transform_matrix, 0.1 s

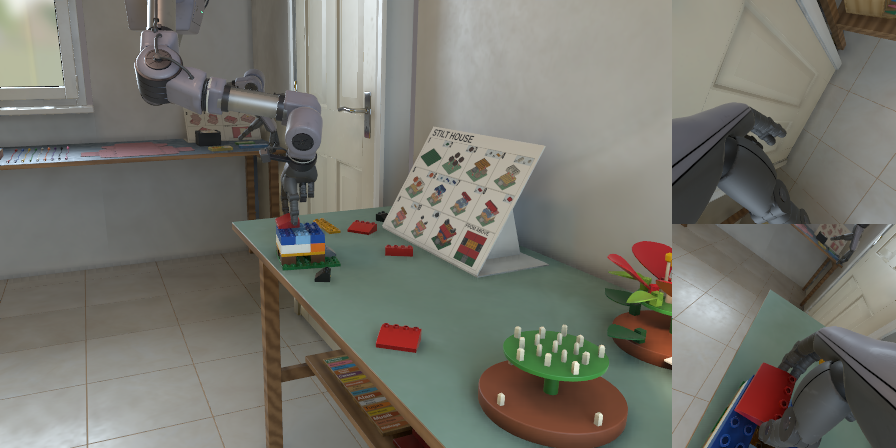R 307 -452 96, 0 -4 -100, -9 99 -4, 57, tips 15 11 125, 24 83 125, 5 83 125, -12 43 55, -28 40 51. L 218 359 152, -47 26 -85, -88 -3 48, 96, tips 15 12 123, 26 -105 124, 5 -106 125, -16 -106 122, -39 -101 104. Base. Camera 254 -1757 428, 11 96 -26, 99 -12 0
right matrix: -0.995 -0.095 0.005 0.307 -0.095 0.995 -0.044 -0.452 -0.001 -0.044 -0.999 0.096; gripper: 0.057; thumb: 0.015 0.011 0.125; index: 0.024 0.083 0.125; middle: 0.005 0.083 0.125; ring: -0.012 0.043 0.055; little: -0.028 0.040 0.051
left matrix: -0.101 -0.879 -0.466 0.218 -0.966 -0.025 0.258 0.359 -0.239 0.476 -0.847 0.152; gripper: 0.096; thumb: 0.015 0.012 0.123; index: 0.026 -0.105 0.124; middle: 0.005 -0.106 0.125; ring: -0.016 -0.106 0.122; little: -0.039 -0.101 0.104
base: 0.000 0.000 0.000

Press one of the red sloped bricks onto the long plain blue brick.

right matrix: -0.995 -0.095 0.005 0.307 -0.095 0.995 -0.044 -0.452 -0.001 -0.044 -0.999 0.093; gripper: 0.043; thumb: 0.020 0.053 0.113; index: 0.022 0.061 0.122; middle: 0.005 0.062 0.120; ring: -0.012 0.042 0.056; little: -0.027 0.040 0.051
left matrix: -0.101 -0.879 -0.466 0.218 -0.966 -0.025 0.257 0.358 -0.237 0.477 -0.847 0.152; little: -0.040 -0.102 0.103
